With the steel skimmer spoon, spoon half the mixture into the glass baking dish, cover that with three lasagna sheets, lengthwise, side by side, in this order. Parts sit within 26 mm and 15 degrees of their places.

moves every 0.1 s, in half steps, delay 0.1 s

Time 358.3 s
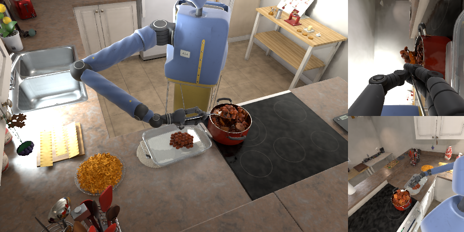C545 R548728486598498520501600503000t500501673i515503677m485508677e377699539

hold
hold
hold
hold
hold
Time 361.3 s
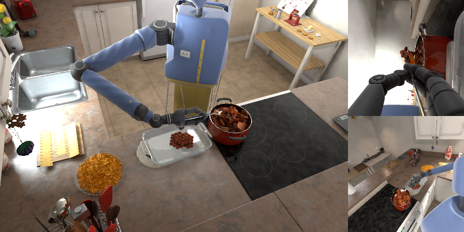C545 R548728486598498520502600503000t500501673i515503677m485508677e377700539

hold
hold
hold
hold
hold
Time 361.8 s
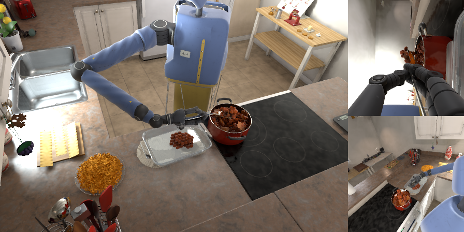C545 R548728486598498520502600503000t500501673i515503677m485508677e377700539

hold
hold
hold
hold
hold
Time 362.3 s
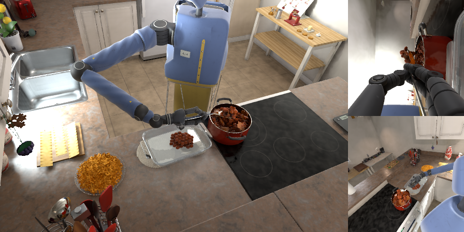C545 R548728486598498520502600503000t500501673i515503677m485508677e377700539

hold
hold
hold
hold
hold
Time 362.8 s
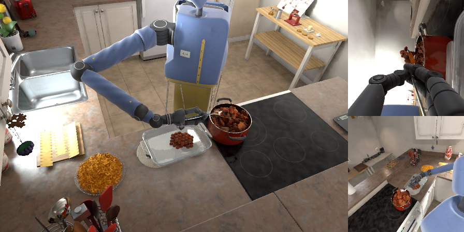C545 R548728486598498520502600503000t500501673i515503677m485508677e377700539

hold
hold
hold
hold
hold
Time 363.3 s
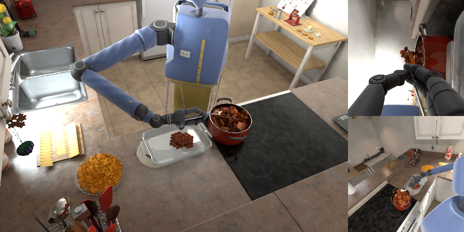C545 R548728486598498520502600503000t500501673i515503677m485508677e377700539

hold
hold
hold
hold
hold
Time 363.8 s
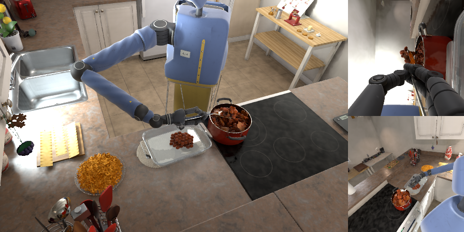C545 R548728486598498520502600503000t500501673i515503677m485508677e377700539

hold
hold
hold
hold
hold
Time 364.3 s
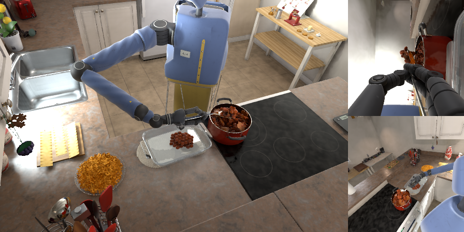C545 R548728486598498520502600503000t500501673i515503677m485508677e377700539

hold
hold
hold
hold
hold
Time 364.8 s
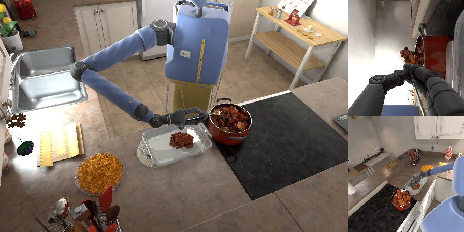C545 R548728486598498520502600503000t500501673i515503677m485508677e377700539

hold
hold
hold
hold
hold
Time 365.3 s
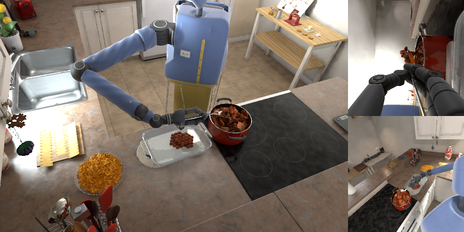C545 R548728486598498520502600503000t500501673i515503677m485508677e377700539

hold
hold
hold
hold
hold
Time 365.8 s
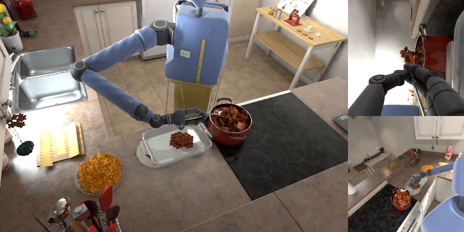C545 R548728486598498520502600503000t500501673i515503677m485508677e377700539

hold
hold
hold
hold
hold
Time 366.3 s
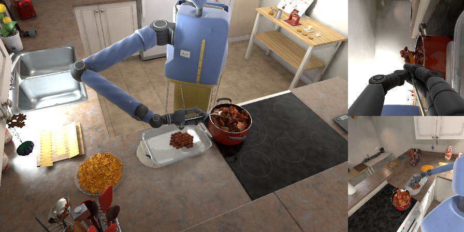C545 R548728486598498520502600503000t500501673i515503677m485508677e377700539

hold
R504494501510500499500
R504492499520500497500
R504492499525500498500
R501490497525500498500
